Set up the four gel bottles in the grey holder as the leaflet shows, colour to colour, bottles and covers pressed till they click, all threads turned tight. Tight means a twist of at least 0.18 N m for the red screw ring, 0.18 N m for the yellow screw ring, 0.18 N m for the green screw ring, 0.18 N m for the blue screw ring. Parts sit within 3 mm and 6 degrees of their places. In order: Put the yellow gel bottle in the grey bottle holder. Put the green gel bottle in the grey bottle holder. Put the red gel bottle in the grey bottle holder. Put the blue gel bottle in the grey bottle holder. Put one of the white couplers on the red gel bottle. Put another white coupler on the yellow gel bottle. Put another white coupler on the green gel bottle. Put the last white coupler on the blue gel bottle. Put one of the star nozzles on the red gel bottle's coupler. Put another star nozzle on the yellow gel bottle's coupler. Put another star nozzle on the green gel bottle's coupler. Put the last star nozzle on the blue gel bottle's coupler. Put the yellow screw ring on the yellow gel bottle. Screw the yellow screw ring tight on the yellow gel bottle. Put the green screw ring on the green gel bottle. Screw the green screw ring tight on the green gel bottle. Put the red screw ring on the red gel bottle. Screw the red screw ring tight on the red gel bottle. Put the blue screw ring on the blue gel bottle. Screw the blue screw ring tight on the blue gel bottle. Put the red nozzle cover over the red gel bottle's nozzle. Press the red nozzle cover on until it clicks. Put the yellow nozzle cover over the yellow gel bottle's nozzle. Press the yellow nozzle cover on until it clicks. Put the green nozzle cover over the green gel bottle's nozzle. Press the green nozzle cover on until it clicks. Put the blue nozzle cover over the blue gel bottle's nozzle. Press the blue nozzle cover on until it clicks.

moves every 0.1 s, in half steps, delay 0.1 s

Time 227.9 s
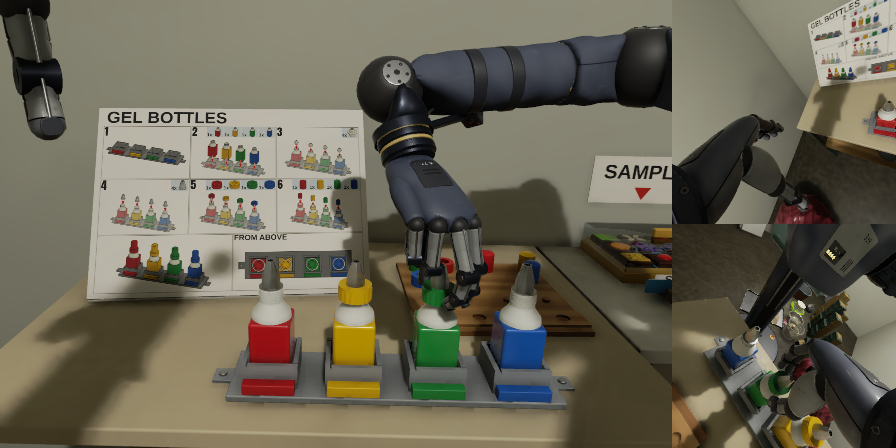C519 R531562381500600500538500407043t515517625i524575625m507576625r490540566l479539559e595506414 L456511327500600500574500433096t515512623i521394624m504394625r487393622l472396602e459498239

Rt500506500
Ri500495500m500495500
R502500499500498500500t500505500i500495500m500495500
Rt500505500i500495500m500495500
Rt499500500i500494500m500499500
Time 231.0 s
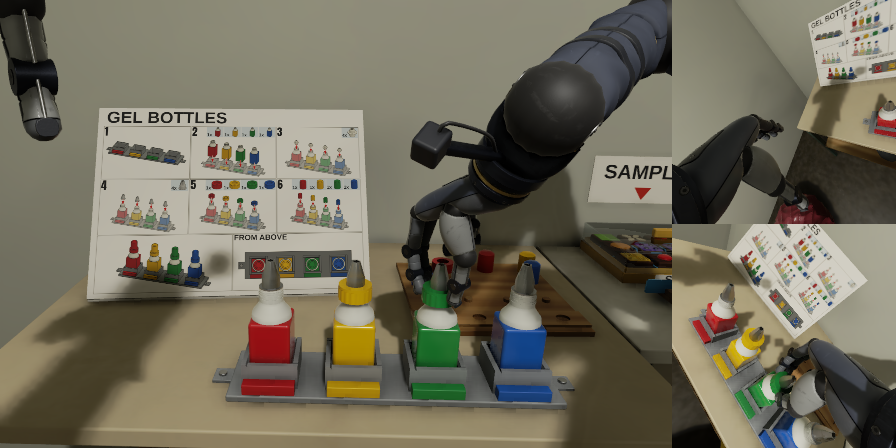C519 R530562380499600500474500597025t505527623i525564625m506570625r490543556l478542551e592495412 L455511327500600500574500433096t515512623i521394624m504394625r487393622l472396602e459499239

R509498503501552497500t516537485i497484494e454464477
Rt519537484m498477490e480478487
hold
Rt521537484i495484494
Rt522537484
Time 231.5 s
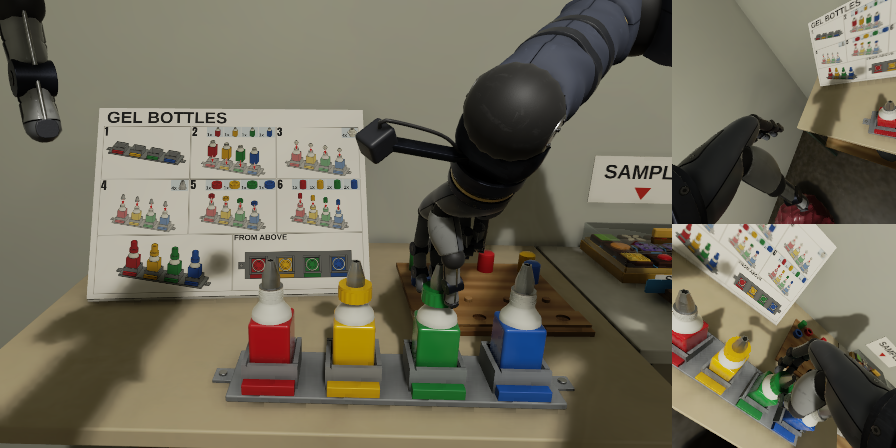C519 R530562380499600500495500600023t504528623i526563625m505569625r490543556l478542551e586491409 L456511327500600500574500433096t515512623i521394624m504394625r487393622l472396602e459499240

Rt512520495i497492497m501488496
Rt499500500i500499500m501500500
R508500502499506498500t499499500i500501500m500502500
Rt499498500i500502500m499503500
Rt500498499i500503500m499504500
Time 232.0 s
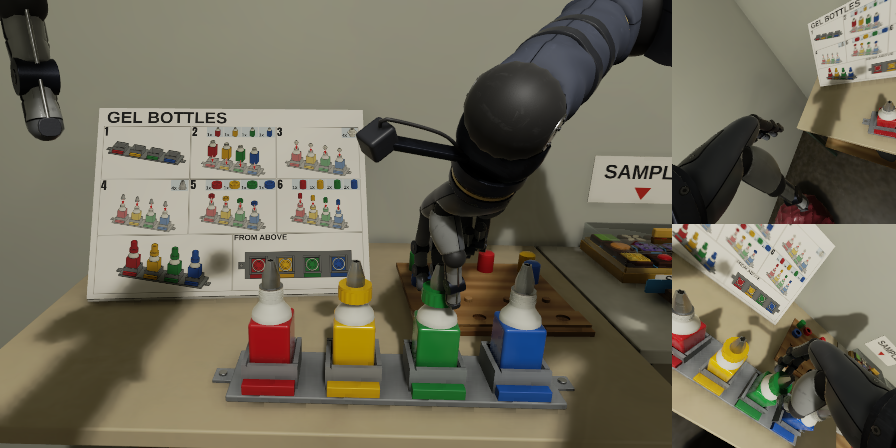C519 R531562381499600500497500600029t504524623i527566625m505571626r490543556l478542551e587491409 L456511327500600500574500433096t515512623i521394624m504394625r487393622l472396602e459499240

Rt503492500i499507500m500507500r500499502l500499501
Rt507491501i499511500m501507500r500496504l501497503
Rt508494501i497509500m501503500r500499505l500499504
Rt507498501i498504500r500499503l500499503
Rr500501504l500501504
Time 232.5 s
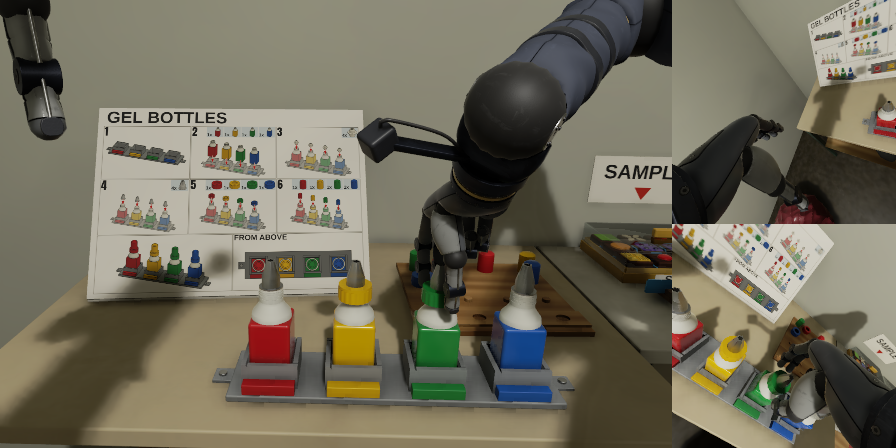C519 R531562381500600500498500600047t512516624i524578625m506578626r490541561l478540555e587491409 L456511327500600500574500433096t515512623i521394624m504394625r487393622l472396602e459499240

Rl501499504
Rt501501500r500501503l501499504
Rt501501500r500500502
hold
Rr500499501
R500488500r500499501
